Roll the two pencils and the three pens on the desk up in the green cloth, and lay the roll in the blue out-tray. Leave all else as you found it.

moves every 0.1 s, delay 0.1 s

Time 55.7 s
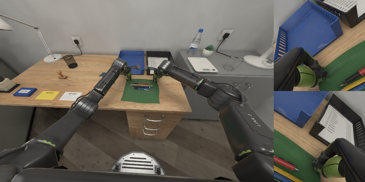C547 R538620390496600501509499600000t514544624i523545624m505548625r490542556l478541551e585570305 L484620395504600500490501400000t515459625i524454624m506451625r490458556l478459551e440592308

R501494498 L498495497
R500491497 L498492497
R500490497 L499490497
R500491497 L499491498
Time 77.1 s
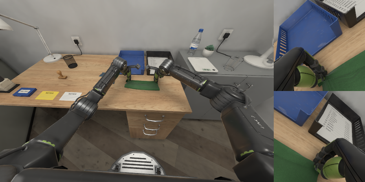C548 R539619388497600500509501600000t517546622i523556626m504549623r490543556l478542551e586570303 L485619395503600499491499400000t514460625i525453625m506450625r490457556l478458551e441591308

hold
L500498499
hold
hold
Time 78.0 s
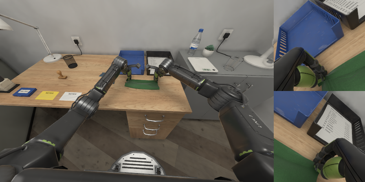C548 R539619389497600500509500600000t517546622i523556626m504549623r490543556l478542551e586571304 L485619395503600499491499400000t514460625i525453625m506450625r490457556l478458551e441590308

R500498499 L499498499
R500497499t501517491i498487494m501495496r500500501l500500501 L499497499t504473487i495510495m499510493r500501501l500500501
R500496499t499500498i500498498m502506500r500500504l501498505 L500496499t502492495i499497499m500497497r500502505l500501503
R500495500t498485501i501507499m502515502r500499506l501497506 L500495500t501509499i500486501m500487500r500501506l500501505
R500490501t497481503i500509500m501516503r500498508l501498506 L500491501t501513500i501485501m500486501r500502508l501502507
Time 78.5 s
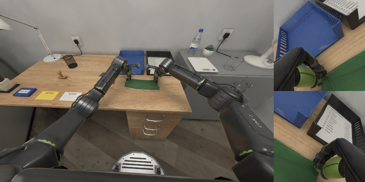C548 R539618389497600500509500600000t518547622i523557625m505550623r490543557l478541552e586570304 L485618395503600499491499400000t514459624i523450625m506448625r490458557l478459552e441590308

R500485502t497480503i500509501m501515503e499490503 L500485502t501516501i500484500m500487502
R499482495t499491502i500504501m500505501r500498503l500501503 L499482495t500508501i499493500m500495501l501501503
R499483486t500498500r500500502l500500502 L497483486t500502500m500499500r500500502
R499489476m500498500r500500501 L495490476i500501500l500500501
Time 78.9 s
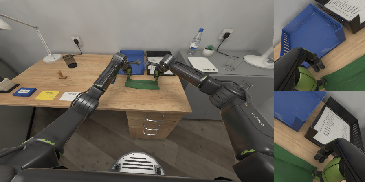C548 R539612389497600500509500600025t515527625i524566626m506567626r490540565l479539558e587567304 L485613395503600499491500400024t515473624i524434625m506434626r490460565l479461559e441588309

R498497469 L495497470
R498501466t500501500 L495501466499500500500e483516487
R497501469 L495501468e484513488
R498500481 L497501480
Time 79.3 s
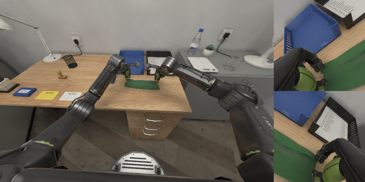C548 R538611377496600501509500600023t515528624i524566626m506565626r490540566l478539560e594567300 L483611384504600499491500400023t515472624i524434625m506434625r490460566l478461560e435595305

hold
R500500499
hold
R499500499 L500500499
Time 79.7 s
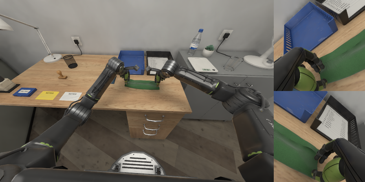C548 R538611372497600501509500600022t515528624i524566626m506565626r490540566l478539560e596568299 L482612379504600499491499400023t515472624i524434625m506434625r490460566l478461560e432597303

R499509498 L499509498
R500519498 L499519498
R500522499 L500522499
R499519499 L500518499
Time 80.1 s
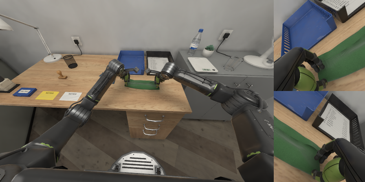C548 R538616372497600500509500600022t515528624i524566626m506565626r490540566l478539560e596570298 L482616379504600499491499400023t515472624i524434625m506434625r490460566l478461560e432599302

R499512499 L500512499
R500506499 L500506499
R500505499 L500506498
R500505499m500501500
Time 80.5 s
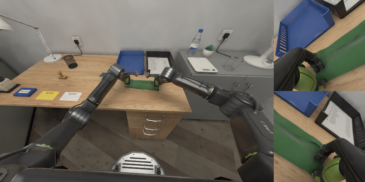C547 R538621372496600501509499600022t515528624i523565626m506565625r490540566l478539560e596573298 L482621379504600500491500400022t515472624i524435625m506435624r490460566l478461560e432601300

hold
Rm500502501
Lm501499502
hold
Rt500505500i500495500m500497501 Lt500496500i500504500m500503501
Rm500496501 Lm500503501
Rt500505500i500495500m500496500 L500505498t500496500i500504500m500503501
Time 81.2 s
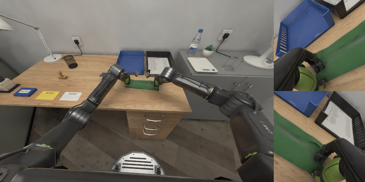C547 R538621373496600501509499600018t515530624i524563626m506563625r490540566l478539560e596573298 L482621380504600500491500400018t515470624i524437625m506438624r490460566l478461560e432601301

R500504498t500505500i500494500m500495500 Lt500496500i500504500m500503501
Rt500505500i500495500m500496500 Lt500496500i500504500m500503501
Rt500505500i500494500m500496501 Lt500496500i500504500m500503501
Rt500506500i500494500m500496501 Lt500496500i500504500m500503501
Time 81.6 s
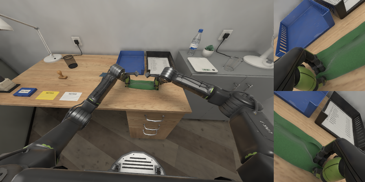C547 R538621373496600501509499600007t515535625i524556626m506557625r490540566l478539560e596573298 L482621380504600500491500400008t515465624i524442625m506443624r490460566l478461560e432601301

Rt500506499i500494499m500495500 Lt500496500i500504500m500503501
Rt500507499i500493499m500495500 Lt500496500i500505500m500503501
Ri500493499m500495500 Lt500495500i500505500m500503501
Rt500502499m500495500 Lt500494500i500505500m500503501
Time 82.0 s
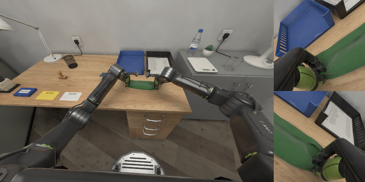C547 R538620373496600501509499600001t515537625i524552626m506553626r490540566l478539560e596573298 L482621379504600500491500400001t516463625i524446626m506447624r490460566l478461560e432601301

Rt501515495i498493497m499494497r500500499l501500499 L499504498t500493500i500506499m500503501
Rt502527490i496489496m499490494r500500497l501500497 Lt500491499m500499501
Rt504536483i494485493m498486491 L499505497t501484495i498507498m500505498r500500499l501500499
Rr500500497l501500497 Lt502472488i495512495m499511494r500500497l501500497
